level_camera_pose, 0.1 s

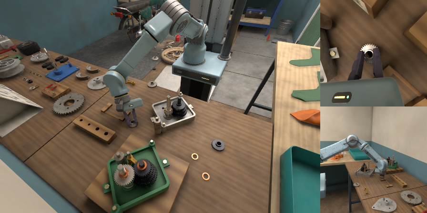R -150 514 404, 23 82 -53, -92 1 -39, 22. Base. Camera 538, -2 72 69, 100 3 0
R463629351523582447408501461022 B500500500

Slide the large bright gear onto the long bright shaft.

R463625351522582447408500461000
